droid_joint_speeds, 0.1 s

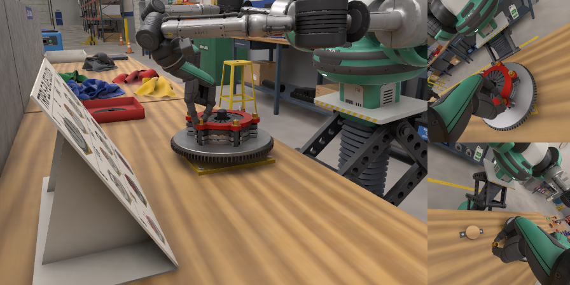R joints 112 58 -104 86 133 -100 -108, 445 -272 161, 0 1 -100, -73 69 1, 1, tips 14 34 124, 17 56 125, 7 44 63, -10 43 56, -22 42 50. L joints 99 7 -95 44 124 -109 -124, 519 37 119, 1 -1 -100, 97 25 0, 3, tips 16 -34 125, 16 -58 125, 7 -45 63, -11 -43 56, -22 -42 51. Torso joints 230. Base. Camera 797 820 342, -35 -88 -32, -93 37 -1

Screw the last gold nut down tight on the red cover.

[-0.01, -0.59, 0.04, 0.24, -0.07, -0.29, -0.60, 1.00, 0.000, 0.000, 0.000, 0.000, 0.000, 0.000, 0.000, 0.000, 0.000, 0.000, 0.000, 0.000, 0.000, 0.000, 0.000, 0.01, 0.01, 0.00, 0.02, 0.00, 0.00, 0.01, 0.96, 0.000, 0.000, 0.000, 0.001, -0.009, 0.001, 0.000, 0.000, 0.000, 0.000, 0.000, 0.000, 0.000, 0.000, 0.000, -0.003, 0.000, 0.000, 0.00]
